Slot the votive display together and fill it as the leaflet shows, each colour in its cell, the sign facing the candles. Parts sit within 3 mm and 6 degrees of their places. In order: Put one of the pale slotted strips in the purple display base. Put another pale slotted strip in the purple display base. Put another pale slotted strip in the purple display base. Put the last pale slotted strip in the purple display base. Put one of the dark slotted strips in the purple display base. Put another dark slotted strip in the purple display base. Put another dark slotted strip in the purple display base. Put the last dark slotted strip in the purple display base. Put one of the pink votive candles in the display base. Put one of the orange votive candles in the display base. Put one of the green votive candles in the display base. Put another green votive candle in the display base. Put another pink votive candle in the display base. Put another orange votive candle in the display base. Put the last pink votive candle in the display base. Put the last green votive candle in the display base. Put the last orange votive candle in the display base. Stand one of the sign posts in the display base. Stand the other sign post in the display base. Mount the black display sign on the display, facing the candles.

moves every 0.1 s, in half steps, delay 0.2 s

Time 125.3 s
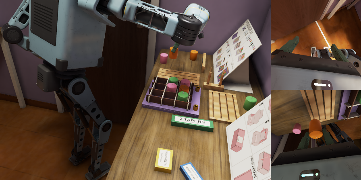C533 R553626538464593509475500403044e549571462 L416705593548584525557492418110e336612549

R482490387499466501500
R480490386499466501500
R480490389499466501500
R480494389500466500500
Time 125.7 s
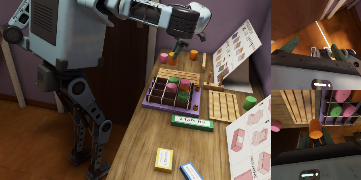C533 R549624514462593500500500400044e541559446 L416705593548584525557492418110e336612549

R480500389500466500500e446436455
R480506389500466500500e443442458
R482510390500466500500
R485512393499468499500
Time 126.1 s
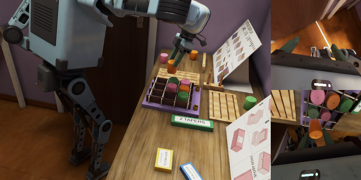C533 R545623490463593490525500403044e530544434 L416705593548584525557492418110e336612549

R485518404497472500500
R490524434499480501500
R494530465500488500500
R498522487
